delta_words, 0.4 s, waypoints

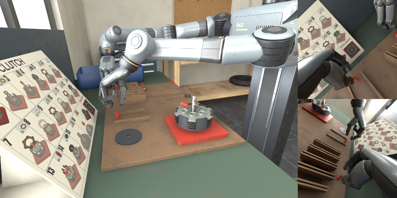R -184 232 765, 1 100 0, -2 0 -100, 15, tips 17 31 123, 25 63 124, 6 63 124, -13 41 67. L -132 233 552, 0 100 0, 100 0 5, 19, tips 17 -29 124, 25 -65 125, 6 -64 124, -13 -40 66. Base. Camera 310, -2 38 92, 100 6 0

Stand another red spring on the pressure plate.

R right 0 close 1t500500500i500499500m500500500r500500499 L down 38 open 1t500500500i500500500m500500500r500499500 B500500500
